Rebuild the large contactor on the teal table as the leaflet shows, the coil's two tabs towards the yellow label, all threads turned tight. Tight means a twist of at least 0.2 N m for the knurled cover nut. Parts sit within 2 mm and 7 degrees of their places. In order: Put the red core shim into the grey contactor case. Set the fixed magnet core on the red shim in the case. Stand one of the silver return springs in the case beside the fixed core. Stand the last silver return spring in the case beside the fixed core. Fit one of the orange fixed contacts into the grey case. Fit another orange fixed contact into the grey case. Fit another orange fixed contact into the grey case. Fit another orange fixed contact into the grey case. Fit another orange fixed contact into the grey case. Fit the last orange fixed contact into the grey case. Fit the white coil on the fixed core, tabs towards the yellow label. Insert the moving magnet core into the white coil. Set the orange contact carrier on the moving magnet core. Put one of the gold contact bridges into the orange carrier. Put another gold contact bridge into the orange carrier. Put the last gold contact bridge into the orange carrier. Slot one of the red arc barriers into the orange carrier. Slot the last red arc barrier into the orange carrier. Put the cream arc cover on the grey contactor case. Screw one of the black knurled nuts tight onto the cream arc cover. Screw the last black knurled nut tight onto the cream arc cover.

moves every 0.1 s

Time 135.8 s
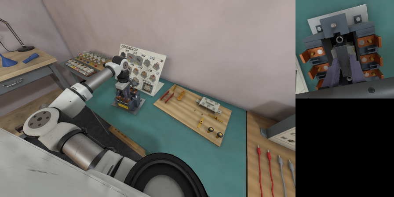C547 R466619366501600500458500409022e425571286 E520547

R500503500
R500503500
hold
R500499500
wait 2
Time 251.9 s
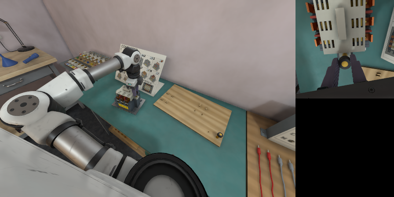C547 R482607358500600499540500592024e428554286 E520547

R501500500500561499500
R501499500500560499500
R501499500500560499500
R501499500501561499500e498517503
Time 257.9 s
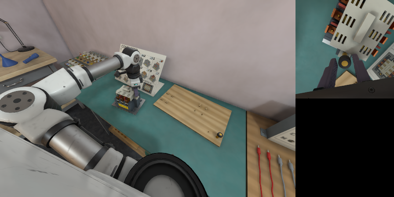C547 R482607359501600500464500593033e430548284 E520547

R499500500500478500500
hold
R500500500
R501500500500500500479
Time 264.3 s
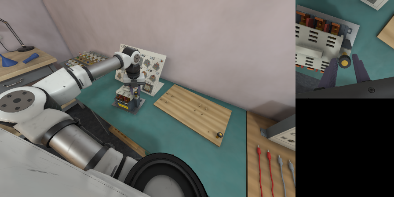C547 R482607358501600500598499520032e430549285 E520547

R500500500499439500500e499502500
R500500500499439500500
R500500500500439500500e499502500
R499499500500439501500e499501499
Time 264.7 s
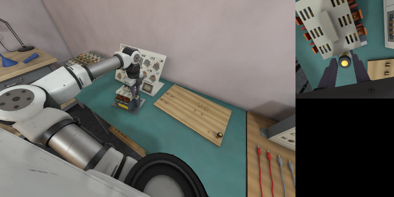C547 R482607358501600499555500583032e430548285 E520547

R500501500500439500500e499505501
R500500500500454500500e499505501
R500500500500478500500
hold
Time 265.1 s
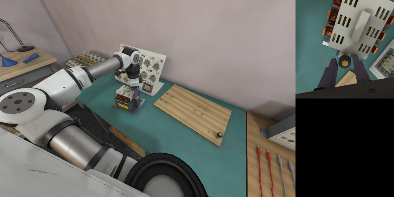C547 R482606358501600500484500599032e429550285 E520547

hold
R501500500500500500480
hold
R500500500
hold
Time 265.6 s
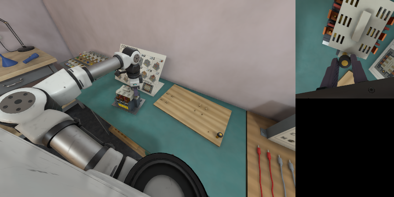C547 R482607359501600500483500599024e429550285 E520547

hold
R500500500500514500500
R500500500500536500500
R500500500500551500500
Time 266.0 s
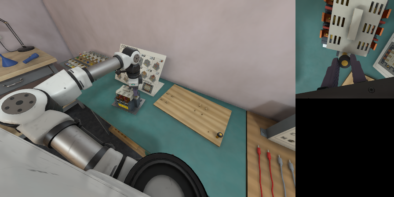C547 R482607359501600500507500600024e429552285 E520547

R500500500500555500500
R500500500500555500500e497517504
R500500500500555500500
R500500500500555500500
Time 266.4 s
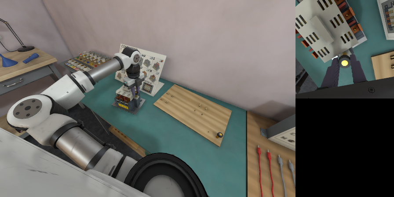C547 R482607358501600500577500564024e428558287 E520547

R500500500500555500500
R501500500500554500500
R501500500500555499500
R501500500500555499500
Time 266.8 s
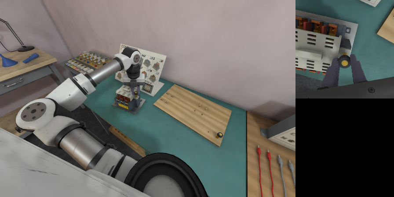C547 R482607358501600499599499490024e427563288 E520547

R501500500500555499500e499501499
R501500500500555499500
R501500500500555499500
R501500500500555499500
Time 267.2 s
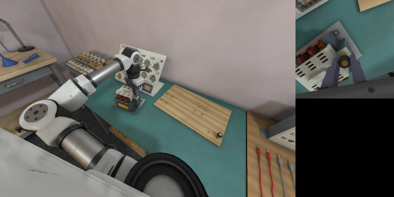C547 R482607358500600500569499428024e427564288 E520547

R501500500500555499500e500494498
R501499500500555499500
R501499500500555499500
R501499500500555500500
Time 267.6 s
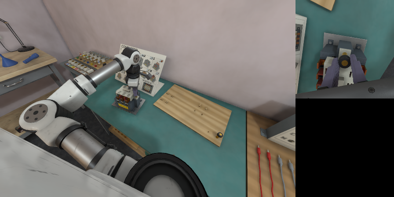C547 R482607358501600500486500401024e427565288 E520547

R501499500500555500500e500493498
R501499500500552499500
R501499500500546499500e500497499
R501499500500541500500
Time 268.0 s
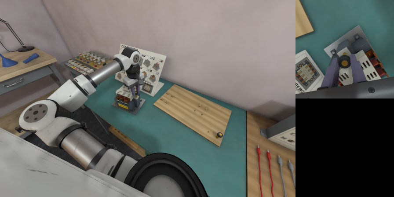C547 R482607358501600499423500437024e427564288 E520547

R501499500501537500500
R501499500501533500500e500500500
R500499501500530500500e501492499
R500500501500525500500
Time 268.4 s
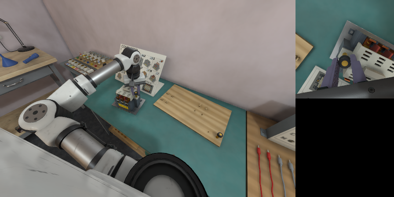C547 R482607358501600500402501480024e427563288 E520547

R501500500500519500500
R501500500500512500500
hold
hold
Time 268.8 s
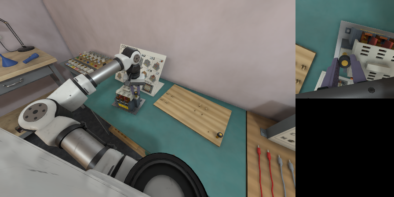C547 R482607358500600499400500499024e427563288 E520547

R501500500500502499500
R501500500500510499500
R501500500500517500500
R501500500500514500500
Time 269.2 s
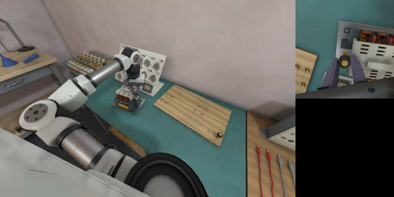C547 R482607358501600499400501508024e427564288 E520547

hold
hold
R501500500500510500500
R501500500500517499500
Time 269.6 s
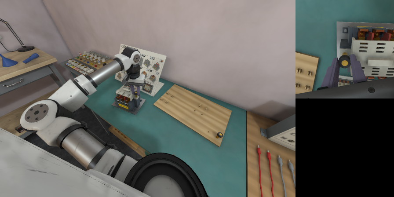C547 R482607358500600499402500521024e427564289 E520547

R501500500500514499500
hold
hold
hold
R501500500500500500513
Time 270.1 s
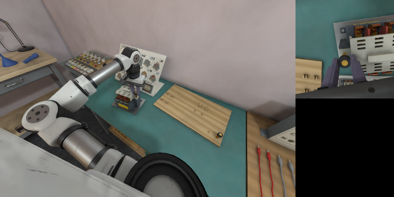C547 R482607358501600499406501533024e427565289 E520547

hold
hold
hold
R499495500
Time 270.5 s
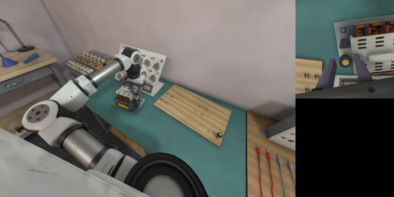C547 R482607358501600499406501533037e427565289 E520547

R499487500
R502484499500496500500
R508487496500491500500
R516492492500485500500
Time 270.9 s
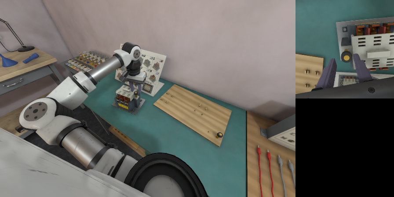C547 R483602358501600499404501530037e428562289 E520547

R526496487500481500500e504487502
R537499482500478500500
R546501477500475500500
R551503474500473500500
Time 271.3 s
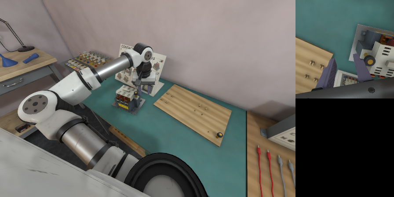C547 R498600350501600500400501496037e431557291 E520547

R554504472500472500500
R556504472500472500500
R557505472500472499500e527477522
R557506472499473499500e528488527
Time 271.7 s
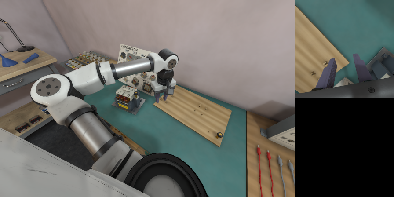C547 R521602338500600500410500457037e440548300 E520547

R556506472500473499500e532499533
R556507472500473499500e536508537
R556507472500473499500e542500534
R556508472500473500500e548501534
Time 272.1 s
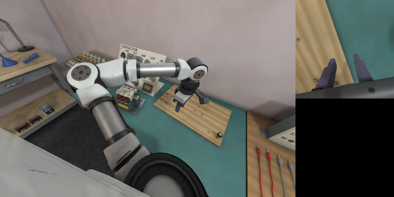C547 R545605326500600500433500426037e456548314 E520547

R556509472500472500500e552501532
R556511473500472499500e555507530
R555511473500472499500e558506525
R553512473500473499500e558500518
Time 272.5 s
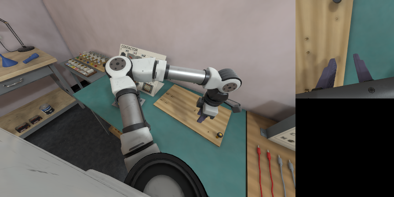C547 R569610314500600500468500405037e480549327 E520547

R549513475500475500500
R543514479500477500500e550502509
R537514482500478499500e543515509
R530515486500481499500e535514506
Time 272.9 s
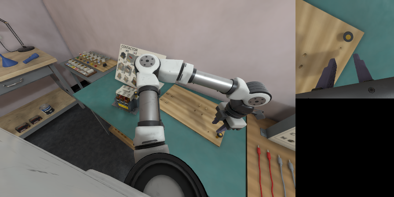C547 R588616305499600500502500400037e502551331 E520547

R522516489500484499500e528508502
R514516493501488500500
R507514496500492500500
R503509499500495499500
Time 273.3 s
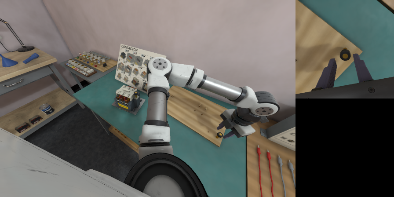C547 R594622301499600500521500402037e510553332 E520547

R501504500
hold
hold
R500504499
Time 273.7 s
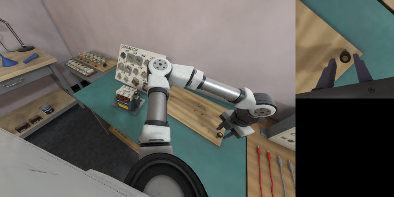C547 R595623301500600500523500403037e510554332 E520547

R500508499
R500510499
R500510500
R500508500
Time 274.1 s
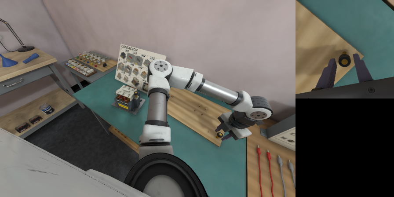C547 R595627301500600500523500403037e511556332 E520547

R500506500
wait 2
R500500500
hold
R500500500499500500476
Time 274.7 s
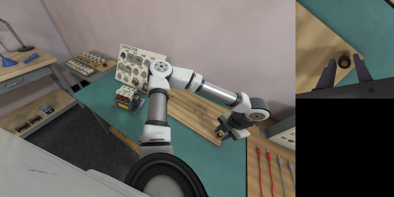C547 R595629301500600500523500403037e511556332 E520547

hold
R500500500500500500500
hold
hold
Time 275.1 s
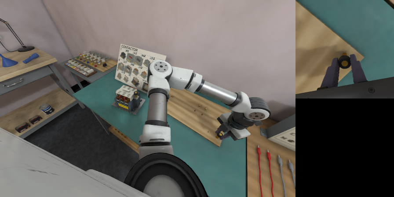C547 R595629301500600500523500403024e511556332 E520547

hold
R500499500
R500491500
R500481500
R499473501500498500500
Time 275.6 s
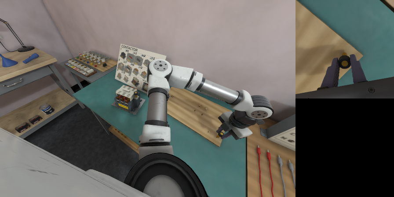C547 R595625301500600500523500403024e511555332 E520547

R496470503500495500500
R486472507500490500500
R473475513500485500500
R461477519500482500500e454502498
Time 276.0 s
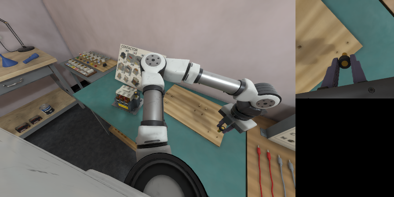C547 R589613304500600500536500407024e502548330 E520547

R452478524500480500500e445509496
R446482527500479501500e439505490
R443484528500479501500e438498482
R442485529500479501500e439496476
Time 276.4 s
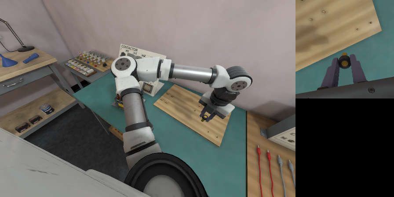C547 R567605315501600500562500421024e477550326 E520547

R442487529500479501500
R442489529500480500500
R442490529500480500500
R442491529500480501500
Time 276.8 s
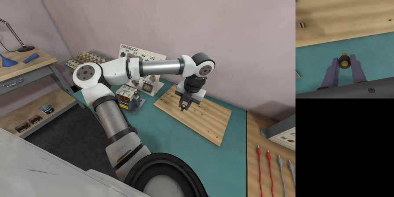C547 R542600327501600500583499444024e453550313 E520547

R442491529500480501500
R442493530500480500500
R441494530500480500500e471497465
R441495530500480501500
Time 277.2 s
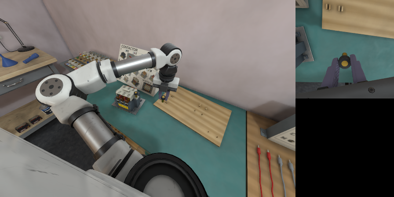C547 R517596340501600500595499470024e438550298 E520547

R441495529500481501500
R442497529500480500500
R441498529501480500500
R441498530501480501500
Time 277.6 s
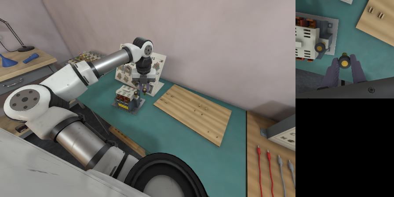C547 R492595353501600500600499499024e431551288 E520547

R442499529500480501500
R443500529500479501500
R445501528501479501500
R451502525501481501500
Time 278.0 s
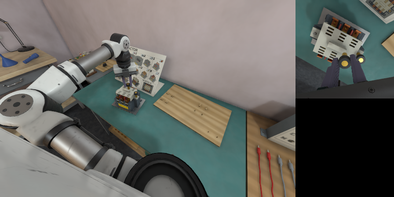C547 R468595365501600500596499529024e429551285 E520547

R457503522500483501500
R465503518500484500500
R473505514501486500500
R483510509501489501500
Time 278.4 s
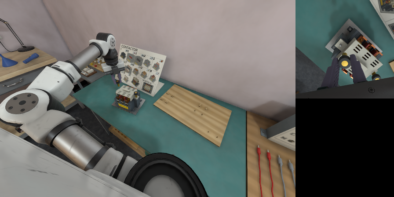C547 R452596373501600500586499551024e429552286 E520547

R492515505500493501500
R498516502500496500500
R500514501
R500508500
